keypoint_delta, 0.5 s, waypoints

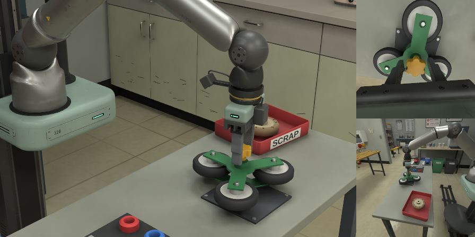R 136 558 1050, 0 100 0, 45 0 89, 50. Camera 662, 0 42 91, 100 0 0

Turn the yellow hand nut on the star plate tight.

R500500501572501504429501494
